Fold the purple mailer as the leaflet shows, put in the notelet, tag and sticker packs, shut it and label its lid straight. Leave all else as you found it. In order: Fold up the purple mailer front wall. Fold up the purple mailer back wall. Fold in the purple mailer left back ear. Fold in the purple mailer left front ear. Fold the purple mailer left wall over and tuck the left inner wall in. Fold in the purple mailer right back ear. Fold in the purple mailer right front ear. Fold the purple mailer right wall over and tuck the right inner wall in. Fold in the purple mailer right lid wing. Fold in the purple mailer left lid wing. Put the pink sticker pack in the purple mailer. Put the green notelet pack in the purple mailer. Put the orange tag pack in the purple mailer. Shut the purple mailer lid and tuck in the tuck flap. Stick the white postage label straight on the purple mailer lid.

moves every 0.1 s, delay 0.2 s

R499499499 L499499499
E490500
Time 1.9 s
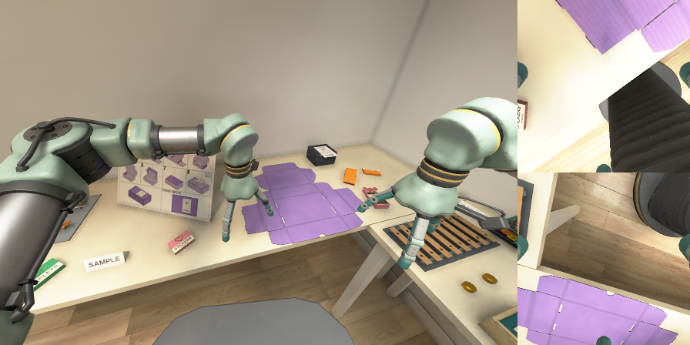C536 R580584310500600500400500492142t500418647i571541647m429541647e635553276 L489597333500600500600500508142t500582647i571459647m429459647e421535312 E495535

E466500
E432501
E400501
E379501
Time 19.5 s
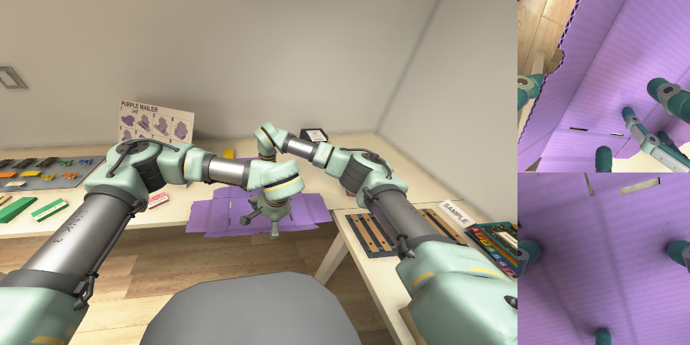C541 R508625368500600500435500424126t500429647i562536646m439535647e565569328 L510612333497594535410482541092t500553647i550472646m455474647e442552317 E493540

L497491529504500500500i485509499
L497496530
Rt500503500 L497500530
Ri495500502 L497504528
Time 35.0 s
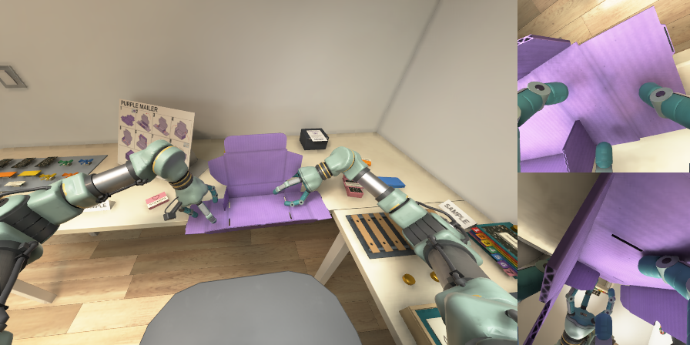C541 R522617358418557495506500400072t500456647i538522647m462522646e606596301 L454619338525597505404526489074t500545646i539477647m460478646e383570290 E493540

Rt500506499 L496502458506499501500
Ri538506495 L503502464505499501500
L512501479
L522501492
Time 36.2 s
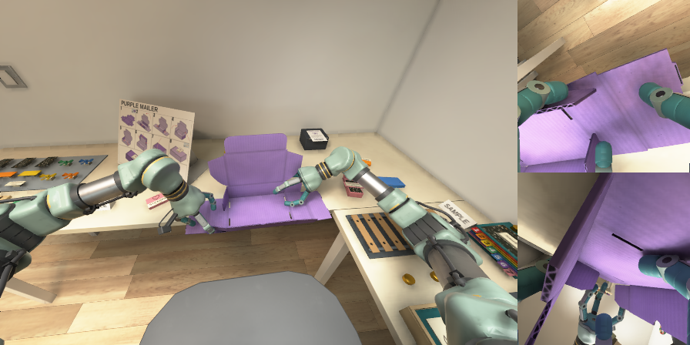C541 R522617358418557495506500400073t500456646i539522647m462522646e606596301 L459618333525596511404526490074t500545646i540479647m461477647e386571293 E493540

Rt500504500i538507495 L537502516
L537505513500500500500i499497500
L535506511
L529506509499500500500i499497500
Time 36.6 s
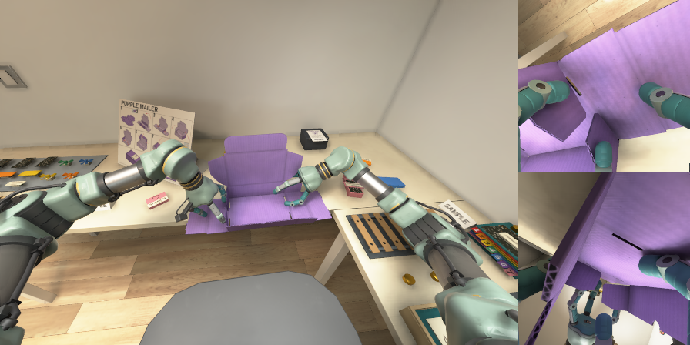C541 R522617358418557495506500400073t500456647i539522647m462522646e606596301 L469618340525596511404526490073t500545646i539479646m461478647e395572300 E493540

Rt500504499 L512504505498500500500
L492502501497500500500i500498500
L468500498496500500500
L451498496495500499500i501500500
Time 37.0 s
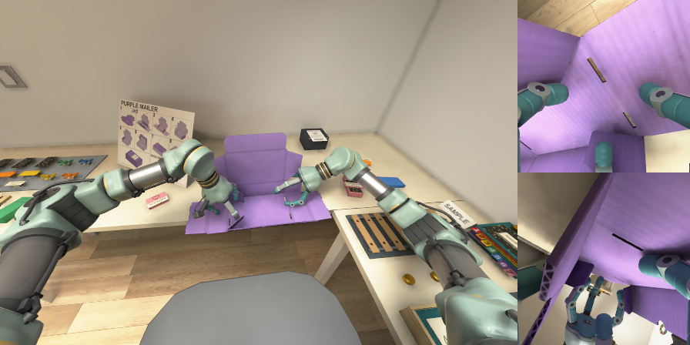C541 R522617358418557495506500400073t500455647i539522647m462522646e605596301 L476620342525596509404526490073t500545646i538477646m461478647e401573303 E493540

L441496489495499495500i502500500
L438494479496498491500i502501500
L440494468497496486500i501501500
L444495461499495483500
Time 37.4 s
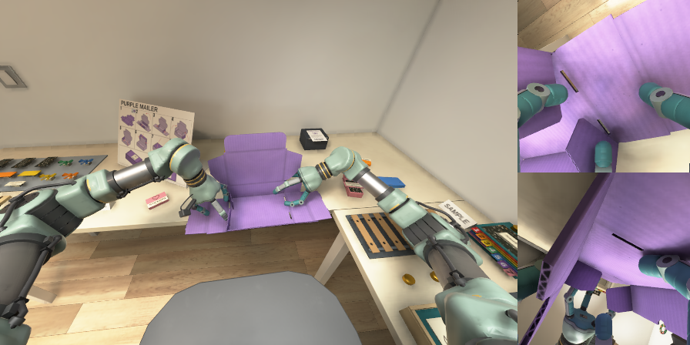C541 R522617358418557495506500400073t500455647i539522647m462522646e605596301 L462620340527596504405528488074t500545646i538476646m461477647e388573294 E493540

L451500458499494480500
L458506458500495478500
L463512459500495477500
Rt500506499 L467515461500496477500
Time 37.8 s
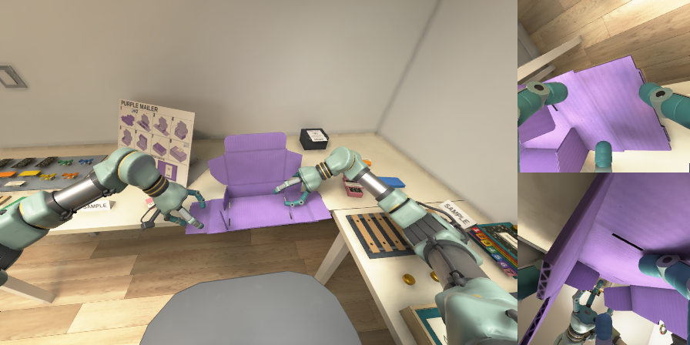C541 R522617358418557495506500400073t500454647i539522647m462522646e606596301 L446619329544589505412545483074t500545646i539477646m461477647e371577273 E493540

L472514467500496480500
L478511474500497484500
Ri538508495 L486507483500498489500
hold
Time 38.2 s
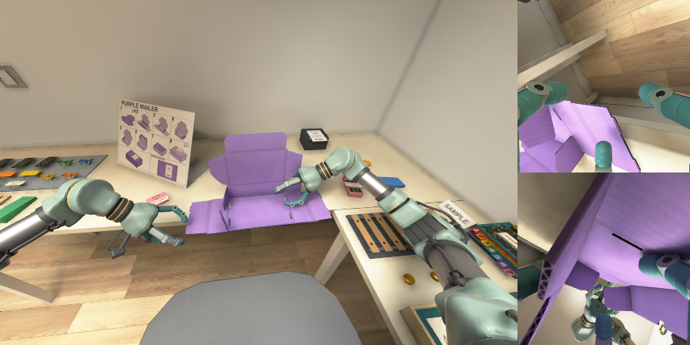C541 R522617358418557495506500400073t500455647i539522647m462522646e606596301 L436623318564577507426564479074t500545646i539477646m461477647e362580252 E493540

hold
hold
hold
hold
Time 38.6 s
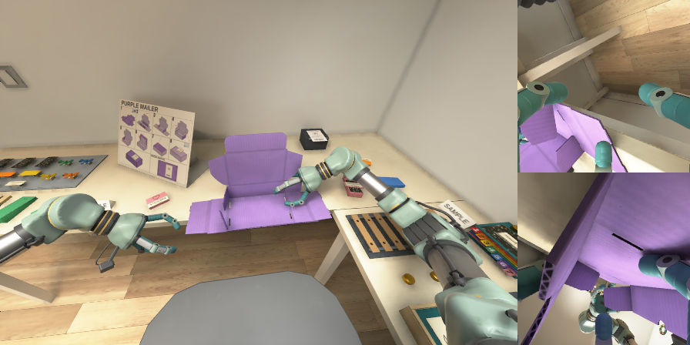C541 R522617358418557495506500400073t500455646i539522647m462522646e606596301 L433624315569572508431569478074t500545646i539477646m461477647e361580248 E493540

hold
hold
L502499499
L503499499
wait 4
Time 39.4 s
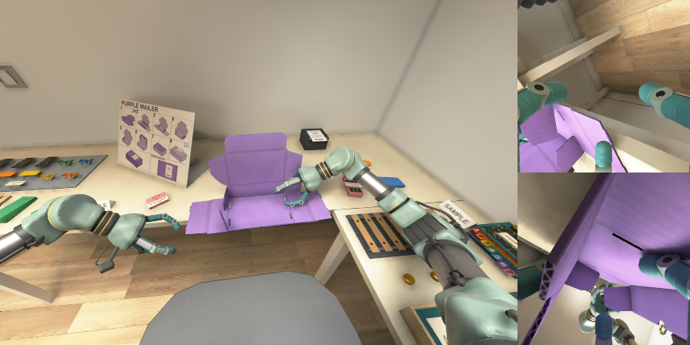C541 R522617358418557495506500400073t500455646i539522647m462522646e606596301 L434624315569572508431569478074t500545646i539477646m461477647e361580248 E493540

L501509499500500498500
Rt500505500 L501520499501500495500
L505532499501500492500
L510535499501500491500
L520526501
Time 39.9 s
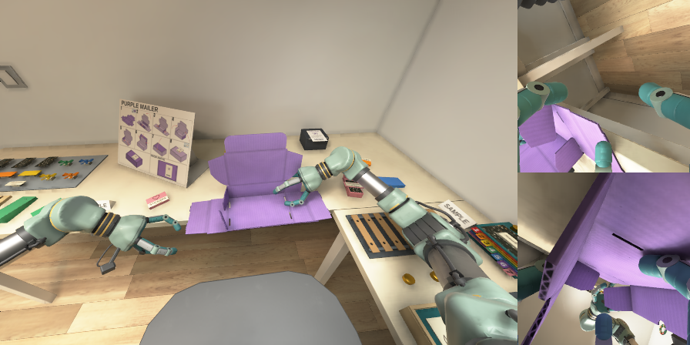C541 R522617358418557495506500400073t500455647i539522647m462522646e606596301 L434628315571570508433571478074t500545646i539477646m461477647e361583247 E493540

L527512502
L524491502500500503500
L517473501500500508500
L511459503499500514500
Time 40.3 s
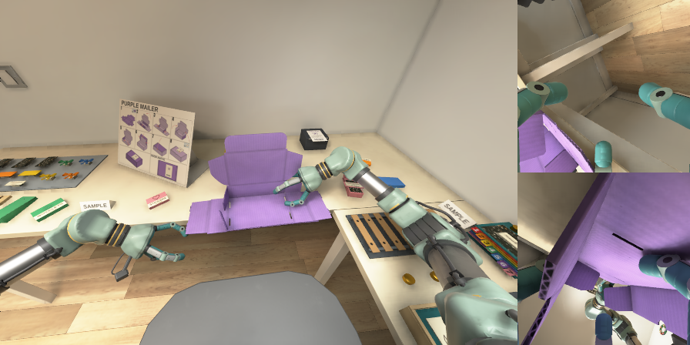C541 R522617358418557495506500400073t500455647i539522647m462522646e606596301 L439635315576565508438576479074t500545646i539477646m461478647e364588249 E493540

L509451505498500518500
Ri537508495 L513449507498500520500
L518450508498499521500e511472548
Re496508498 L527455507498499518500
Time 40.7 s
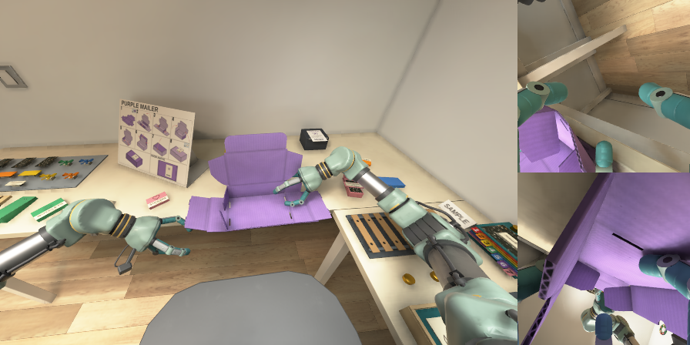C541 R522617358418557495506500400073t500455647i539522647m462522646e606596301 L443624316566575507428566478074t500545646i539477646m461478647e364582256 E493540

Rt500504499 L534461506498500515500
L542471505499500511500m499498500
L546481506500500508500
Rt500506499 L543494504505499506500
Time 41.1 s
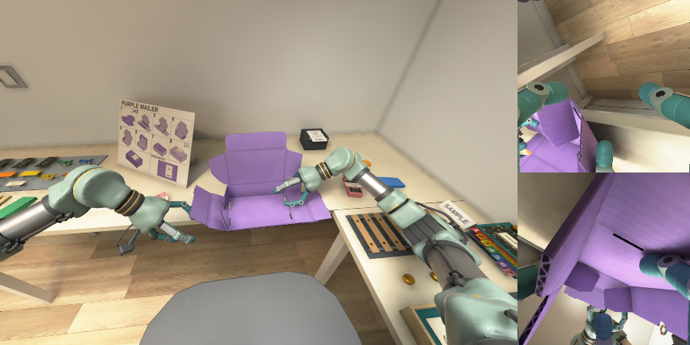C541 R522617358418557495506500400074t500454647i539523647m462522646e605597301 L450611318551586506417551476073t500545646i539477646m461478647e370575272 E493540

Ri537507496 L537503503510497506500
L527510501516496506500m500498500
L520512500520495506500
L515514500522494507500
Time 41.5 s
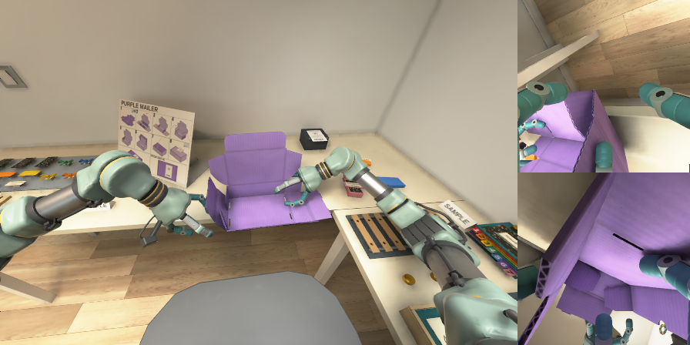C541 R522617358418557495507500400074t500454647i539523647m462522646e605597301 L462610320544589511414546477074t500545646i539477646m460478647e377576282 E493540

L514513500523494507500
L515508503519492509500
Rt500506499 L516502507513491510500
Ri536507496 L514494513508492510500m501498500
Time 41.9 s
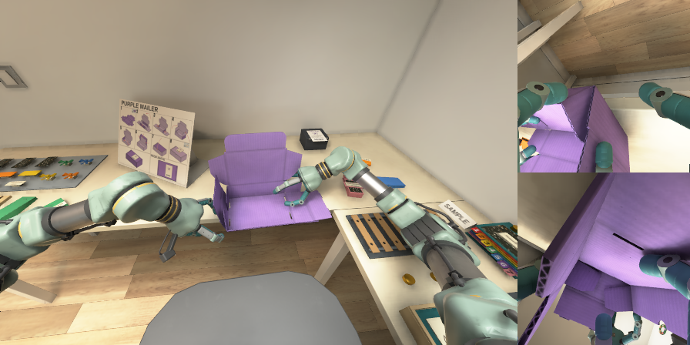C541 R522617358418557495507500400074t500454647i539523647m462522646e605597301 L467614321536587534412544482074t500545646i539477646m460478647e380579285 E493540

L510488518504496509500
Rt500506499 L508486522502502508500
L509486523501506506500
Rt500506499 L517490519501506504500e516486517
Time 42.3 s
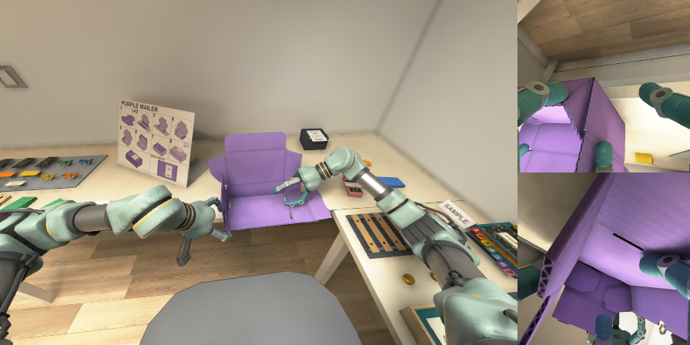C541 R522617358418557494507500400074t500455647i539523647m462522646e605597301 L470613325525586544409537479073t500545646i540478646m462478646e388574294 E493540

L525493514m498495501
L532497510500503502500
L534500508497501502500i498499500m495489502
L530504507490500504500m495483503
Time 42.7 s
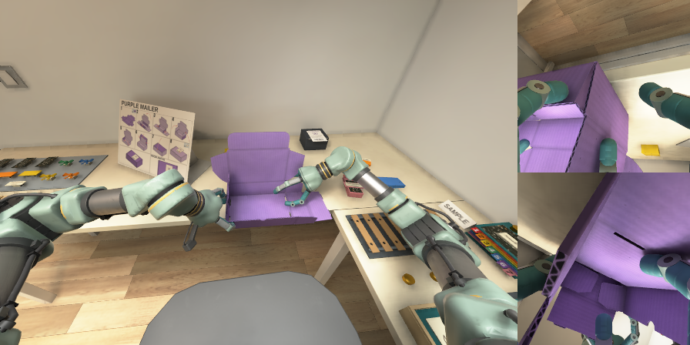C541 R523617358418558495506500400075t500454646i540523647m462522646e606597301 L474610330523587544407533483070t500545646i540478646m463489645e394571299 E493540

R496511497500499501500t500508500i533505496 L523505506484499505500m495477503
L515502506479502506500i497498500m494471504
R495512496i532505496 L510498505477505506500m494467504
Rt500509499 L506496505476508505500m494465504
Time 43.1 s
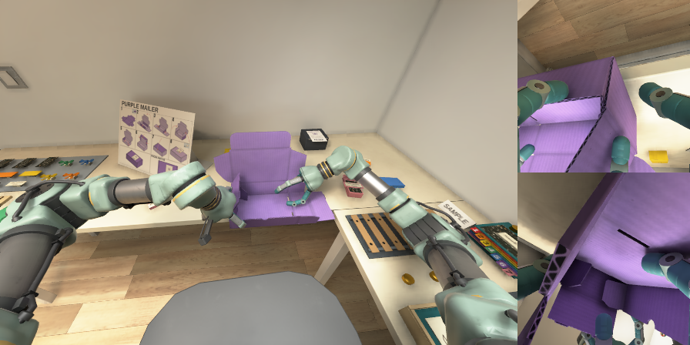C541 R524617359419558495505500400076t500454647i542523647m462522646e605596301 L481611332518592536406527478070t500545646i540479646m461498643e403568306 E493540

Ri531505497 L504494506476510504500m493463504
Ri530506497 L504493509477511504500i497499500m492461503
Ri530505497 L501495512479510505500m496475499
Rt500509499i529505497 L498496519485509506500i499500500m500487499
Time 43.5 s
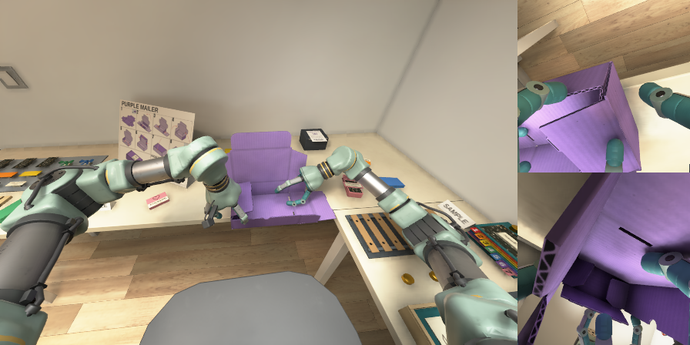C541 R523617359418557495505500400076t500454647i541523647m462522646e605597301 L482610333513598512404515479079t500545646i539477646m457471647e408563309 E493540

Rt500509499 L497500525492508507500i501501500m502496500
L497508526499506508500m503503501
Ri528504498 L497517521502504508500m502508501
L498524514503502507500m501510501
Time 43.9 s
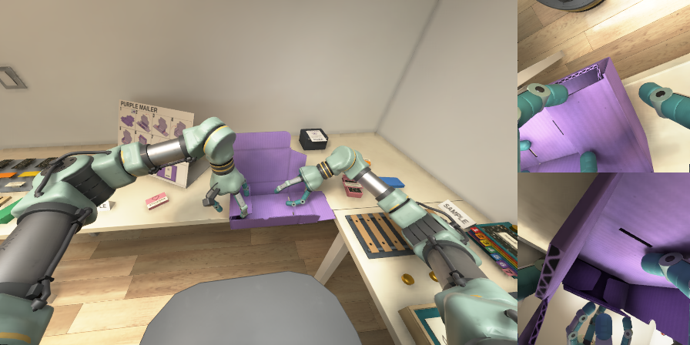C541 R523617358418558495506500400075t500454647i541523647m462522646e605596301 L481608338507600497401507486084t500545646i538477647m459455646e414557312 E493540

Rt500509499 L497528508m502511501
Ri527504498 L497527505i492500501m503510500
Li490501502m502509500
Ri526505498 Li491501502m500509500
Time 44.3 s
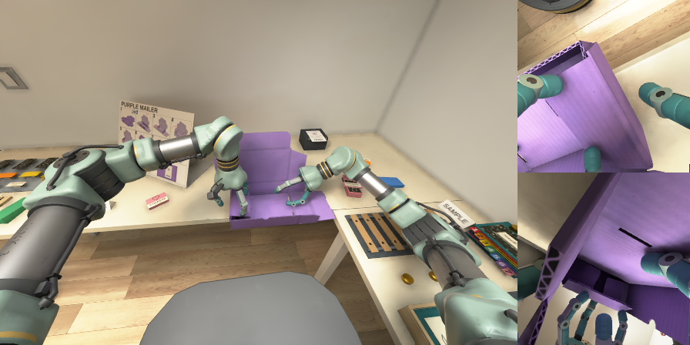C541 R523617359418557495506500400075t500454647i541523647m462522646e604597302 L481612343502600498401502489083t500545646i547477645m462465646e417558313 E493540

R495511496i526504499 Li493503501m499507500
Rt500506499 Lm500504500
Li495504500m499504500
Ri525504499 Lm499505500
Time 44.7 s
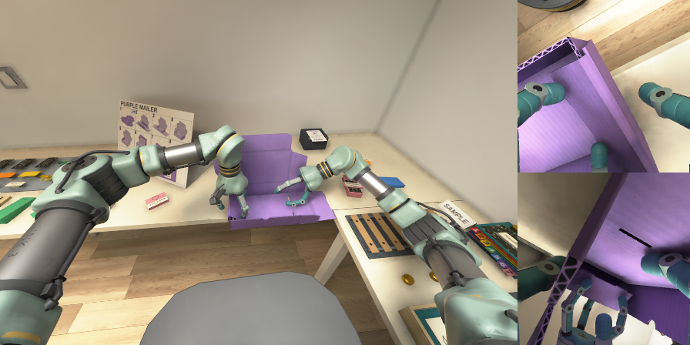C541 R523617358418558495506500400073t500457647i541523647m462522646e604596301 L481616343500600499401500489075t500545646i538475647m462473647e417560313 E493540

Rt500505499 L499502501t500495500i494506499m502507500
L506506505500502500500t500488500i489509499m509509500
Ri524503499 L511510509500504500500t500488500
Rt500504499 L509513508t500489500i491507500m510507500
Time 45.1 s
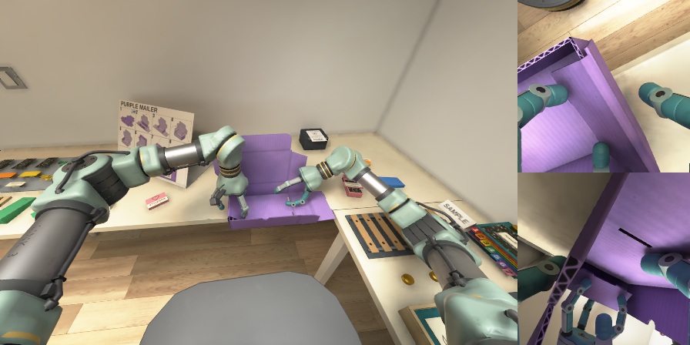C541 R523617358418558495506500400073t500457647i541523647m462522646e604596301 L481617343500600500401500489070t500542646i535477647m463476647e418560313 E493540

L504514505t500501500i496504500m504504500
Rt500504499i523503499 L499513502t500499499i496504500m504503500
L497513501t500497499i500502499m501502500
Rt500504500i523503500 L494512500t500481495i482512493m517511493
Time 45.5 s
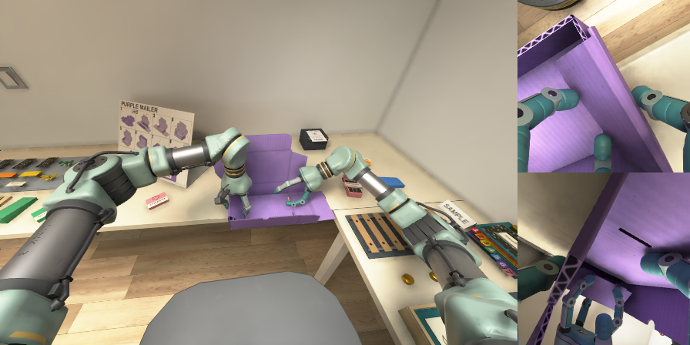C541 R523617358418558495506500400074t500456646i541523647m462522646e605596301 L484619346500600500400500492054t500539647i528482647m472482647e421562314 E493540

Ri522503500 L493512500t500468488i468520482m531519482
Rt500504500 L494511500t500461482i459524472m538524472
Rt500504500i522504500 Li465525474m532523474
Li474523478m525522479
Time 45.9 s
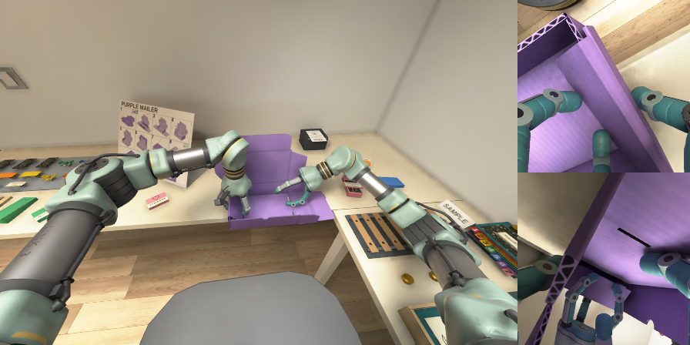C541 R523617358418558495506500400074t500455647i540522647m462522646e604597301 L483622346500600499400500492037t500533645i516483643m484484644e420563314 E493540

Lt500471488i481522483m518521484
Rt500503499i521504500 Lt500475491i487519488m513518488
Lt500479494i492516492m508515492
Lt500484496i497513495m503512495
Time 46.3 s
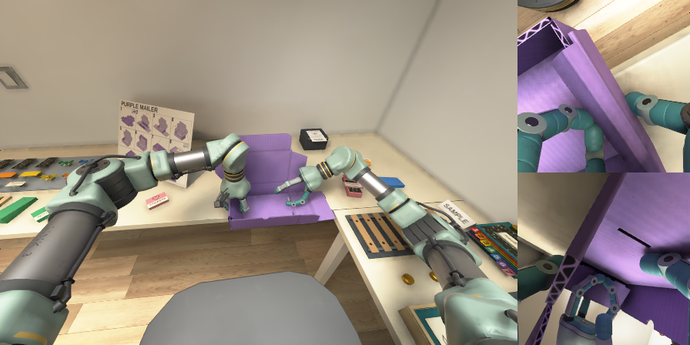C541 R523617358419558495506500400074t500456647i540522647m462522646e605596301 L482623346498600500400498492025t500529643i506485641m493485641e421563313 E493540

Rt500503500 Lt500486497i500511497m500511497
Ri520504500 L500499499t500487497i500508498m500508498
L498496499t500492499i506504501m494503501
L497494499t500499501i515498504m485498504
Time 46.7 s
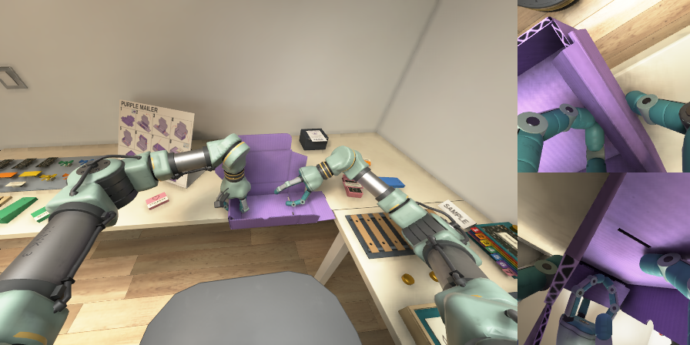C541 R523617358419558495507500400074t500455646i540522647m462522646e605596301 L482623346498600500400498492025t500531645i507486641m492486641e421563313 E493540

L498494499t500502501i519496505m482496505
Ri520503500 L500496499t500502501i519496504m482497504
L501499499t500501501i515497503m486498503
L501501499i512500502m489500502
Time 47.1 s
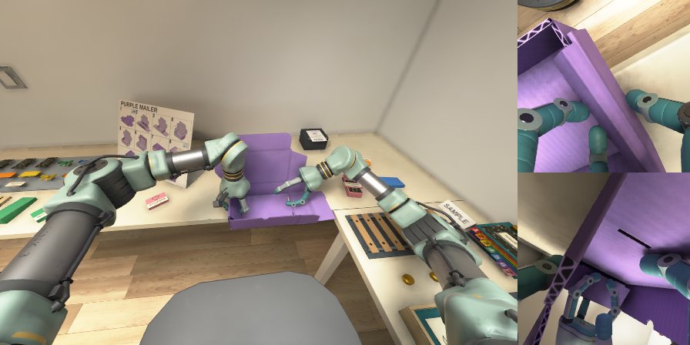C541 R523617358419558495507500400074t500455647i540523647m462522646e605596301 L482622345499600500400499492041t500532646i520483645m479483645e420563313 E493540

L501503500i507502501m492501501
L500504500t500498500i502502500m497501500
Ri519503500 L500505500t500492498i491506498m509505498
L499506499t500486495i482509494m519509494
